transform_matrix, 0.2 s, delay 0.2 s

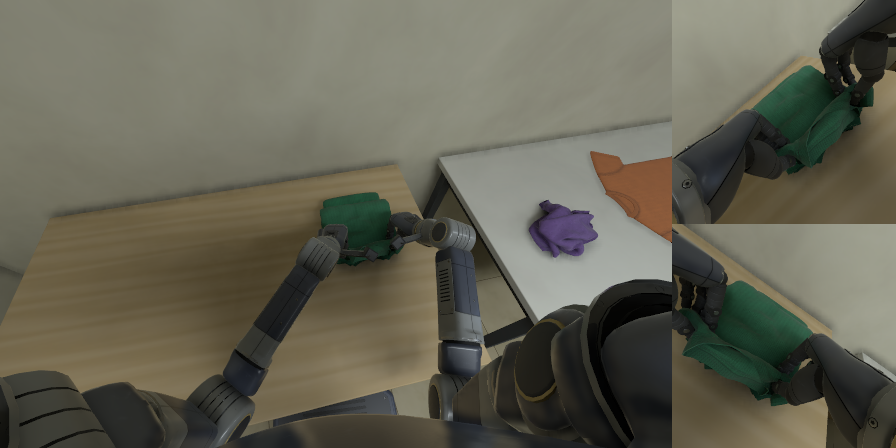R 471 -212 879, 2 16 -99, 98 18 5, 5, tips 16 32 125, 22 50 126, 9 52 126, -12 48 122, -27 86 110. L 453 -70 879, 3 -16 -99, -98 19 -7, 3, tips 16 -34 125, 22 -52 126, 1 -51 127, -13 -48 122, -28 -49 109. Base. Camera 103 -9 1548, 55 -6 -83, -11 -99 0
right matrix: -0.182 0.983 0.020 0.471 0.972 0.177 0.156 -0.212 0.150 0.048 -0.988 0.879; gripper: 0.005; thumb: 0.016 0.032 0.125; index: 0.022 0.050 0.126; middle: 0.009 0.052 0.126; ring: -0.012 0.048 0.122; little: -0.027 0.086 0.110
left matrix: -0.199 -0.979 0.034 0.453 -0.968 0.191 -0.164 -0.070 0.154 -0.066 -0.986 0.879; gripper: 0.003; thumb: 0.016 -0.034 0.125; index: 0.022 -0.052 0.126; middle: 0.001 -0.051 0.127; ring: -0.013 -0.048 0.122; little: -0.028 -0.049 0.109
base: 0.000 0.000 0.000

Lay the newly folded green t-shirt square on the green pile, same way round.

right matrix: -0.183 0.983 0.019 0.470 0.972 0.178 0.156 -0.212 0.150 0.047 -0.988 0.876; gripper: 0.000; thumb: 0.020 0.074 0.103; index: 0.019 0.027 0.114; middle: 0.005 0.038 0.119; ring: -0.012 0.047 0.121; little: -0.027 0.085 0.110
left matrix: -0.198 -0.980 0.032 0.452 -0.968 0.190 -0.163 -0.070 0.153 -0.064 -0.986 0.876; gripper: 0.000; thumb: 0.021 -0.078 0.101; index: 0.018 -0.025 0.112; middle: 0.005 -0.037 0.119; ring: -0.012 -0.047 0.122; little: -0.028 -0.050 0.109
